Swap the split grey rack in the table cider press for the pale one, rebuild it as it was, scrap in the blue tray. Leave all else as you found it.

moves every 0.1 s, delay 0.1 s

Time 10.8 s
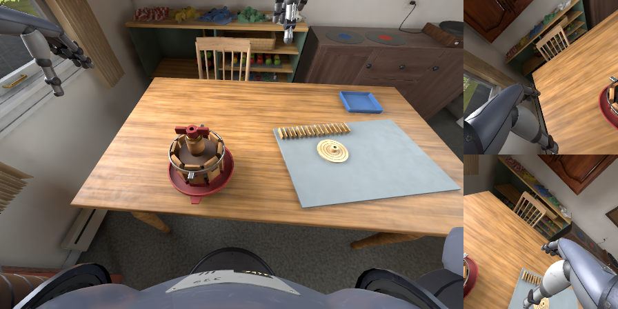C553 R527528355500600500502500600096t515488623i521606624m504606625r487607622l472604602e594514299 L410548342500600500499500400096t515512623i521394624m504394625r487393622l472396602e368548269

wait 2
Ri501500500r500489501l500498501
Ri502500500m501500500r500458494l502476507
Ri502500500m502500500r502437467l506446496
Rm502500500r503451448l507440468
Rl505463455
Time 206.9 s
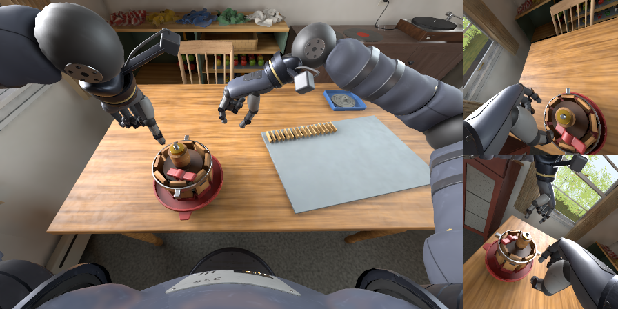C553 R501574331479598494403480511019t515523624i515570625m506544574r490540566l478539559e604553303 L453570321515599492557485419042t515492624i516415626m507456574r491460566l479461560e383519283

R490502487507484501500m500500501e490503506 L473500518504517503500
R490503487507484502500e492504505 L471501518504518503500
R491503486507483502500 L470501518504518503500
R491502487507483501500 L471501518504517503500
R490501487507483501500 L472501518504516503500
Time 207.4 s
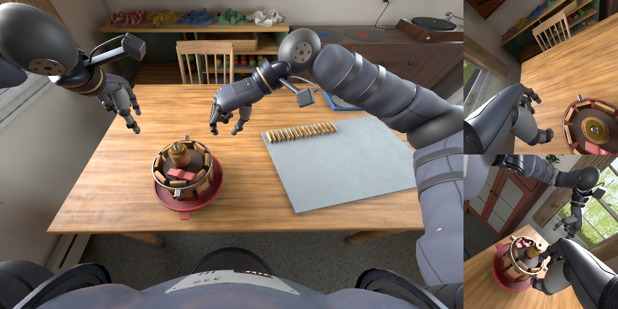C553 R496575324478597501405478476020t515523625i515571626m506544574r490540566l478539559e599556306 L438570331507600494527492404039t515490624i515416625m507456574r491460566l479461560e371530271

R491502487507483501500 L473501517503516503500
R491503487506483501500 L476501515503514503500
R491502487506483502500 L481500512503511502500
R491502487507483502500 L486500509502508501500
R490502486507483501500e487501506 L491500505501505501500
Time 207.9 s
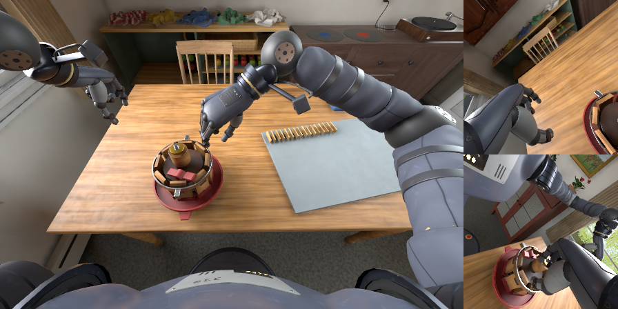C553 R490576317474596505419481445020t515523625i515571626m506544574r490540566l478539559e592559309 L424571340501600499501499400039t515490624i515416625m507456574r491460566l479461560e366538262

R490503486507483501500e486500506 L495500503501503501500
R490503486507483501500e485500506
R490503485507484502500
R489502485507484502500
R489505486506484501500
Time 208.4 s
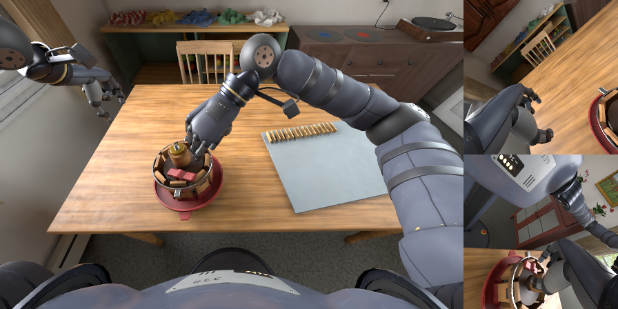C553 R484578309469595510442489420020t515523625i515571626m506544574r490540566l478539559e584560313 L422571342500600500495500400039t515490624i515416625m507456574r491460566l479461560e365539260

R488510488505486501500
R488515492504490501500
R489521498502494500500
R491522501501498500500
R494516501
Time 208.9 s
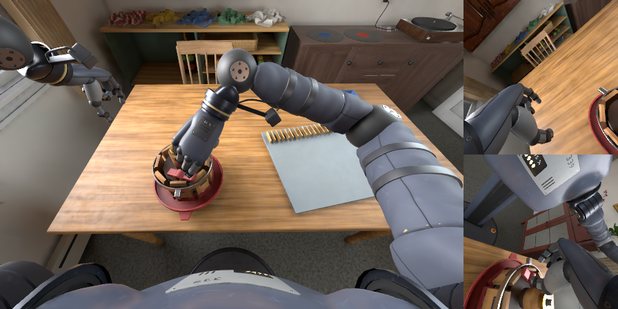C553 R478584304465593510461496408020t515523625i515571626m506544574r490540566l478539559e575563315 L422571342500600500495500400039t515490624i515416625m507456574r491460566l479461560e365539260

R497508501
R499503500
hold
hold
hold
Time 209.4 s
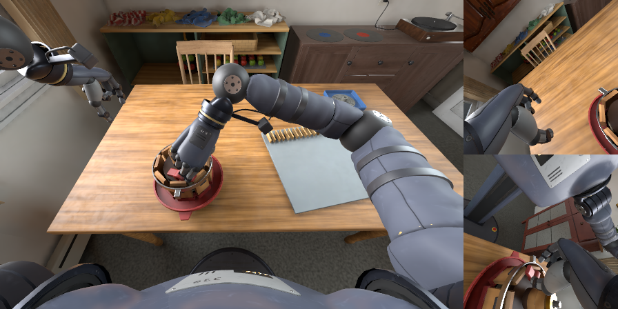C553 R476589305465593511461496408020t515523625i515571626m506544574r490540566l478539559e573566314 L422571342500600500495500400039t515490624i515416625m507456574r491460566l479461560e365539260

R498504500e499497501
R496508500e497499501
R495513501501500499500
R494517501
R495515501501499500500
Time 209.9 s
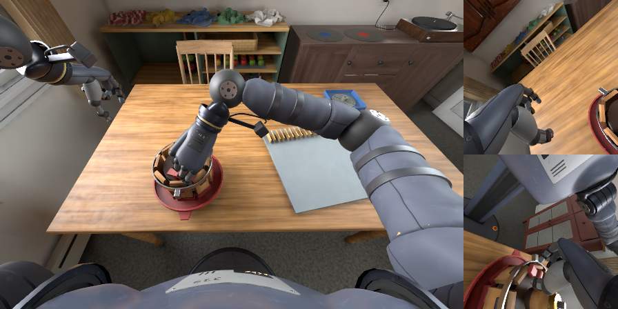C553 R474593305466593511461497408020t515523625i515571626m506544574r490540566l478539559e573566315 L422570342500600500495500400039t515490624i515416625m507456574r491460566l479461560e365539260

R496511501
R497508501
R498506500
hold
hold
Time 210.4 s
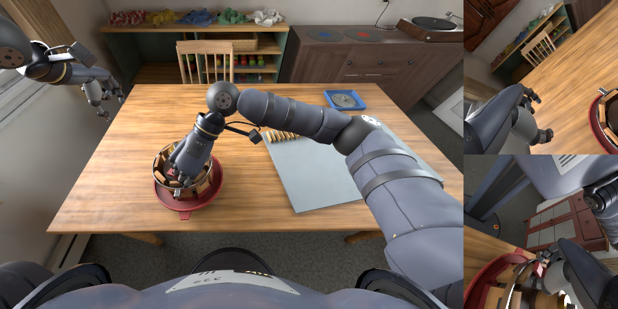C553 R472598305465593512462497407020t515523625i515571626m506544574r490540566l478539559e571569314 L422570342500600500495500400039t515490624i515416625m507456574r491460566l479461560e365539260

R500500500
hold
Rt500505500i500494500
Rt500506500
Rt500506500i500493500
Rt500506500i500493500
Rt500500499i500493499
Rt500505498
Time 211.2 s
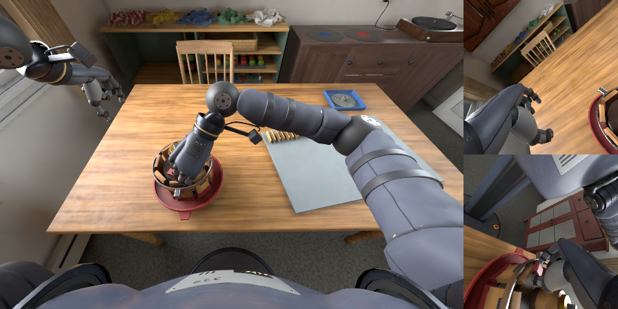C553 R472598305465593512462497407011t515528625i515565626m506544575r490540566l478539559e571569314 L422570342500600500495500400039t515490624i515416625m507456574r491460566l479461560e365539260

Rt501514496i502486495m500500497r500500498l501500498
Rt502524493i503479492r500500497
Rt502522493i504480492m500500497r500500497l501501497
Rt502519494i503483494m500500497r500500497
Rt501516496i502485495m500500497r500500497l501500498
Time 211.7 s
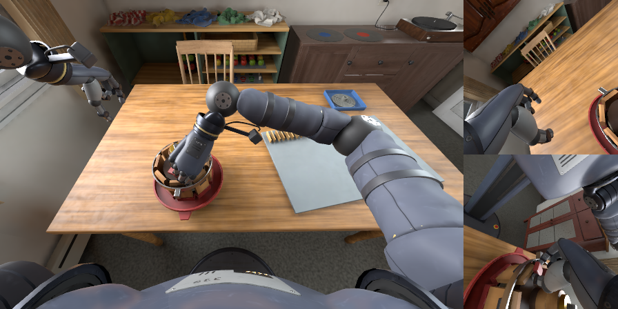C553 R472598305465593512462497407009t515529624i515563626m506544572r490540563l479539557e571569314 L422570342500600500495500400039t515490624i515416625m507456574r491460566l479461560e365539260

Rt501518495i503482494m500500497r500500497l500500498
Rt501520494i503480493m500500497r500500497l500500498
Rt502524492i504477491m500500497r500500497l500500498
R500499500m500500497r500501497l500501498
R500496500t502523492m500500497l500501498
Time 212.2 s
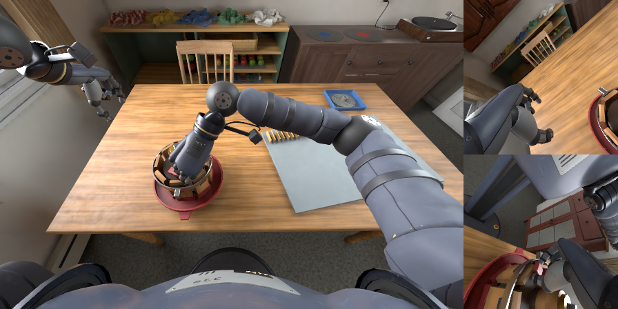C553 R472598305465593512462497407009t515530624i515563626m507544567r490540559l479540553e571569314 L422570342500600500495500400039t515490624i515416625m507456574r491460566l479461560e365539260

R500492500t501520494i503480493m500500497
R501488500t500513497i502487496r499501499l500501499
R501484499t500510497i502489496m500501498l500501499
R502481497t500512496i502488496r500501499
R502480496t501515495i503486495r500502499
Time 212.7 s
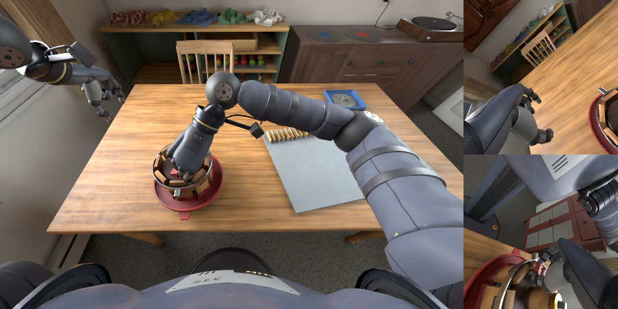C553 R472592305465593512462497408010t515529625i515563625m507545563r490541557l478542551e570567315 L422570342500600500495500400039t515490624i515416625m507456574r491460566l479461560e365539260

R502481495t501518495i503484495
R501485496t502519494i503481494
R501490498t502521493i503479492
R501495499t502523492i503477491
hold
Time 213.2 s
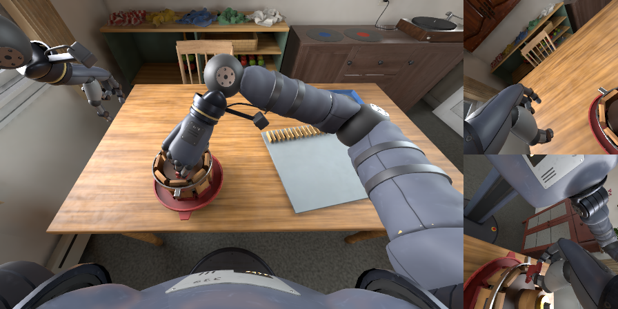C553 R473585303466593512462498407010t515530624i517563626m507545562r490543556l478542551e570563316 L422570342500600500495500400039t515490624i515416625m507456574r491460566l479461560e365539260

hold
R501493498
R502486497e502490501
R503479495501500500500e500483502
R504476495502500499500
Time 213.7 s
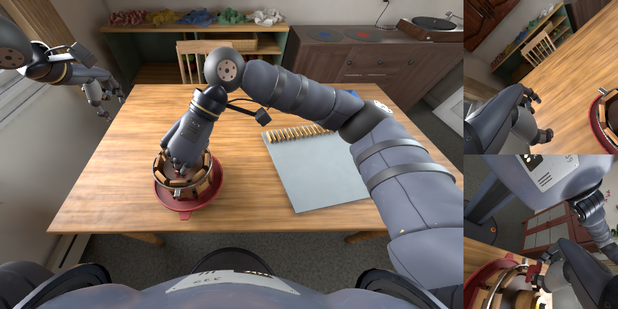C553 R474581303465593512462498407009t515530624i517562626m507545562r490543556l478542551e570561316 L422571342500600500495500400039t515490624i515416625m507456574r491460566l479461560e365539260

R503478496505498498500
R502483498507496498500
R501490499509495497500
R501494500510495497500
R501495500510495497500
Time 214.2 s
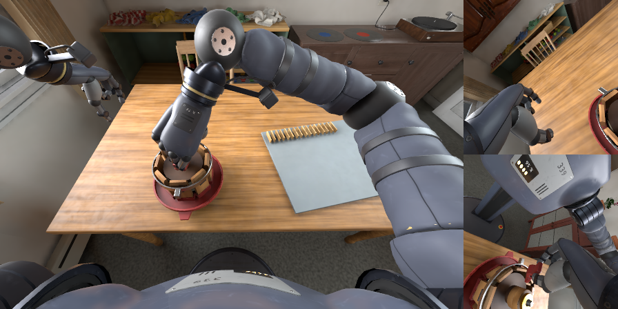C553 R475572302468592521468511406009t515530624i517562626m507545562r490543556l478542551e568551317 L422570342500600500495500400039t515490624i515416625m507456574r491460566l479461560e365539260

R501495501510496497500
R501495501510496497500
R500496500510495497500t504523492
R500496500510495496500
R501495501510495496500
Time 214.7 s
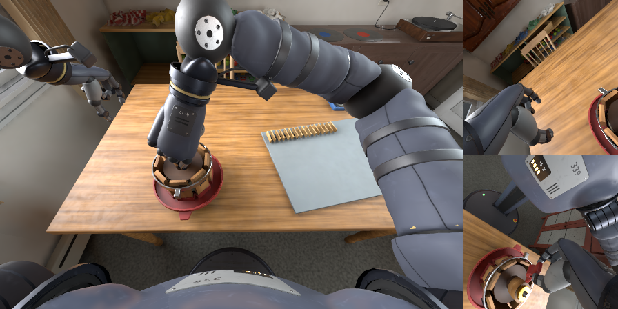C553 R475570303471589536477530407009t515530624i517563626m507545562r490543556l478542551e565544317 L422570342500600500495500400039t515490624i515416625m507456574r491460566l479461560e365539260

R501495501510495497500
R501495500510496497500e495483498
R501496500510496497500
R501496501510495497500
R501495501510495497500
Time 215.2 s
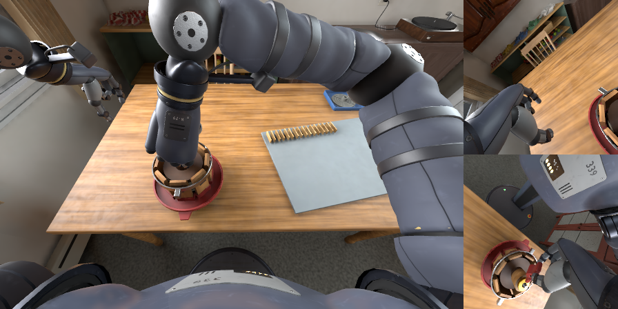C553 R476567304473582550488549413009t516530624i517563626m507545562r490543556l478542551e562536316 L422570342500600500495500400039t515490624i515416625m507456574r491460566l479461560e365539260

R501495501510495497500
R501496501510495497500
R501497501510495498500
R501498501509495499500
R501499502508494500500
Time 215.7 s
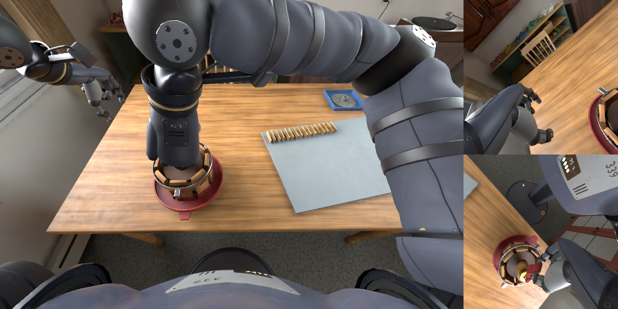C553 R476565305472573562499564424009t516530624i517563626m507545562r490543556l478542551e559530315 L422571342500600500495500400039t515490624i515416625m507456574r491460566l479461560e365539260

R500500503507494502500
R500501503506494503500
R501502503506493502500
R501502502506493502500
R500502503506493503500
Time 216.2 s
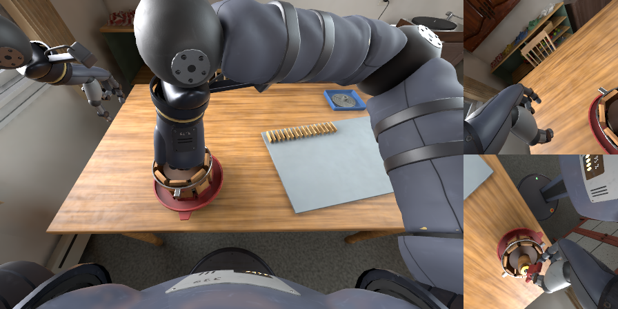C553 R476565307462564567506574433009t516530624i517563626m507545562r490543556l478542551e561530315 L422571342500600500495500400039t515490624i515416625m507456574r491460566l479461560e365539260

R500502503506493503500
R500502503505493503500
R500502503505493503500
R500502503506494503500
R500502503506494503500
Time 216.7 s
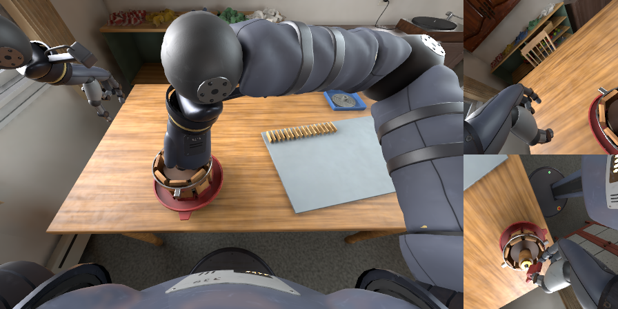C553 R475566309450554567510581442009t516530624i517563626m507545562r490543556l478542551e565532315 L422571342500600500495500400039t515490624i515416625m507456574r491460566l479461560e365539260

R500501503506493503500
R501502503506493503500
R501502503505493503500
R500502503505493503500
R500502504506494503500
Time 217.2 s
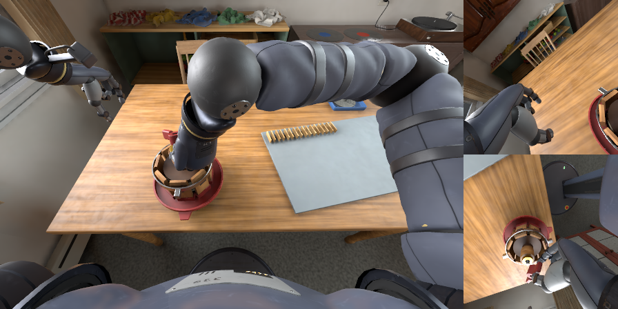C553 R475567311438544565512587452009t516530624i517563626m507545562r490543556l478542551e570536315 L422571342500600500495500400039t515490624i515416625m507456574r491460566l479461560e365539260

R500502503506494503500
R500502503506493503500
R500502503506493503500
R501502504505493503500
R501502504505493503500
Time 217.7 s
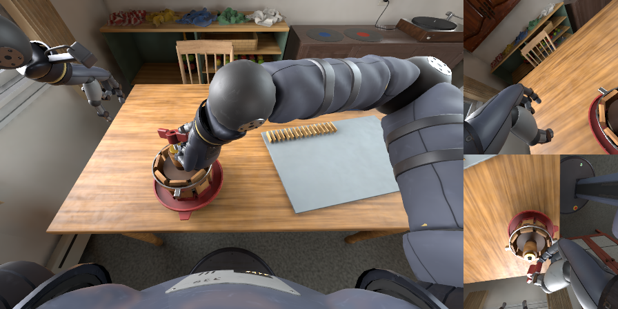C553 R474568312428534561513592464009t516530624i517563626m507545562r490543556l478542551e575540315 L422571342500600500495500400039t515490624i515416625m507456574r491460566l479461560e365539260

R500502503506494503500
R500502504506494503500
R500502504506493503500
R500502503506493503500
R500501503505493503500
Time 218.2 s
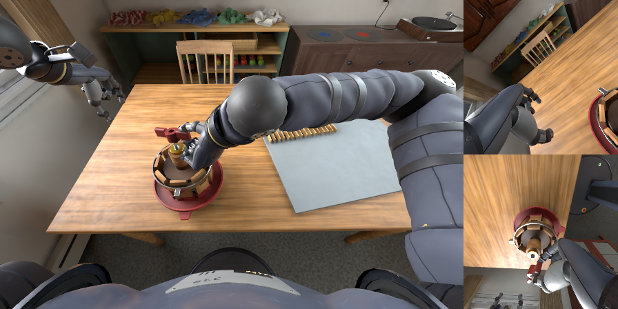C553 R474569315419523554511596475009t516530624i517563626m507545562r490543556l478542551e581544314 L422571342500600500495500400039t515490624i515416625m507456574r491460566l479461560e365539260

R500501504505493503500
R500502504506494503500
R500503504506494503500
R500502504506493503500
R499502504506493503500
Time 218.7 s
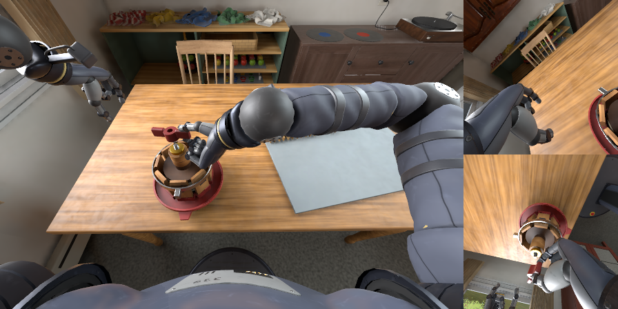C553 R473570316412514545509599487009t516530624i517563626m507545562r490543556l478542551e586549312 L422571342500600500495500400039t515490624i515416625m507456574r491460566l479461560e365539260

R499502504506493503500
R500503504505494503500
R500508504504495502500
R500513503503496502500
R500513501
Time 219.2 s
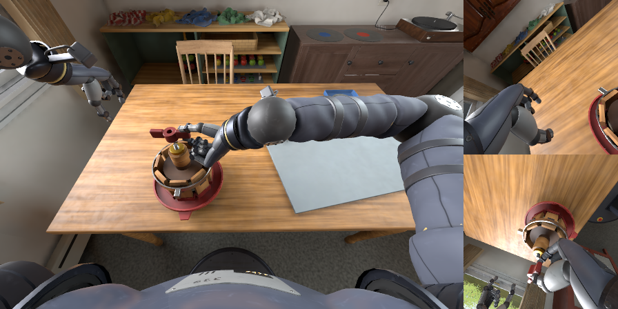C553 R473573318407506535505600497009t516530624i517563626m507545562r490543556l478542551e591554310 L422570342500600500495500400039t515490624i515416625m507456574r491460566l479461560e365539260

R500510500
R500505499
hold
hold
hold
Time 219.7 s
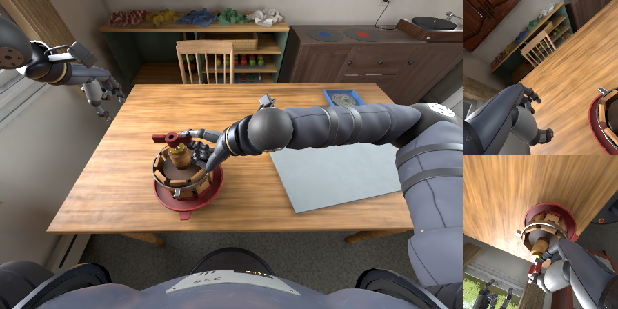C553 R473577318406505535504600498009t516530624i517563626m507545562r490543556l478542551e592558309 L422571342500600500495500400039t515490624i515416625m507456574r491460566l479461560e365539260

R500501501
R500503502499500501500
R500505502
R500505501498500502500
hold
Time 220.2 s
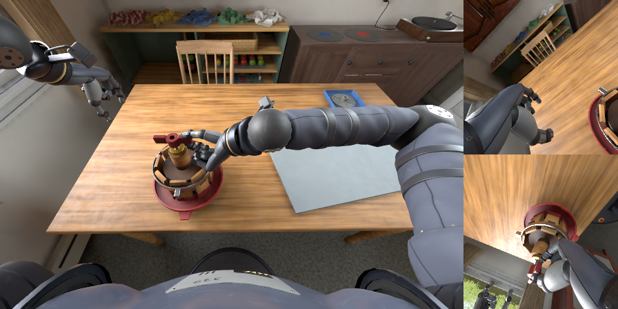C553 R472578319406504535503600497009t516530624i517563626m507545562r490543556l478542551e592559309 L422571342500600500495500400039t515490624i515416625m507456574r491460566l479461560e365539260

R500500500
R500499500
hold
hold
R500500501
R500500502
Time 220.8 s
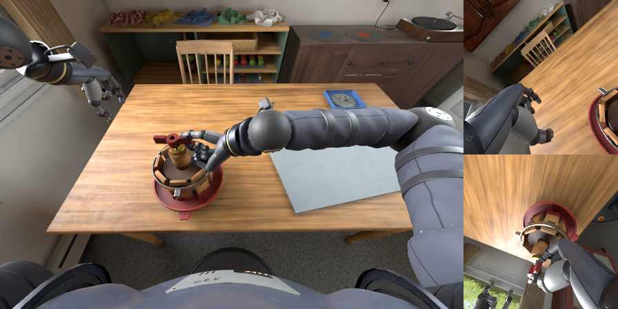C553 R472579319406504535502600496009t516530624i517563626m507545562r490543556l478542551e593560309 L422571342500600500495500400039t515490624i515416625m507456574r491460566l479461560e365539260

R500501501
R500501500
R500502499
R500502499
R500502499
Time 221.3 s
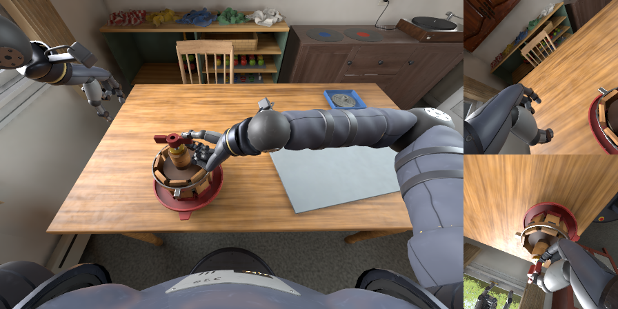C553 R472580320406504535502600496009t516530624i517563626m507545562r490543556l478542551e593560309 L422571342500600500495500400039t515490624i515416625m507456574r491460566l479461560e365539260

R500502499
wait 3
R500500500
hold
R500501500
hold
hold
